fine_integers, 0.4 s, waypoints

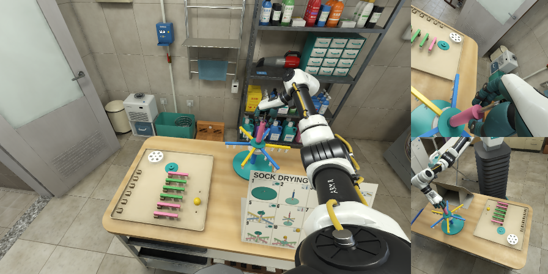R 486 -584 298, 0 0 -100, 84 54 0, 21, tips 15 28 124, 24 64 126, 6 64 125, -10 41 66, -21 39 59. Base. Head -30 42. Camera 65 -49 790, 64 -37 -67, -50 -87 0
48599,-58435,29774,-15067,-27515,-31,2053,1486,2836,12443,2381,6409,12551,595,6369,12476,-967,4061,6552,-2095,3931,5933,0,0,0,-5244,7313

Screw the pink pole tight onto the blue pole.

48447,-58567,29695,-20763,-23488,107,230,1726,5078,11754,2169,5288,12201,607,5429,12188,-964,4062,6071,-2100,3933,5586,1,0,-1,-5237,7315
